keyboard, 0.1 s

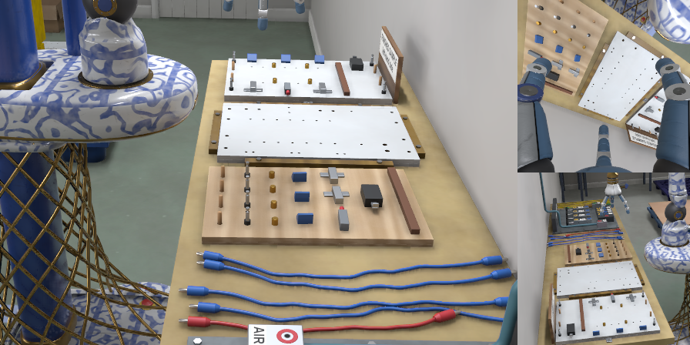R 18 347 1322, 0 100 0, 3 0 100, 142, tips 0 -82 147, 71 41 147, -71 41 147. Base. Camera 681, 1 47 88, 100 -2 0

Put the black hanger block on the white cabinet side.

B 11 1 0.4
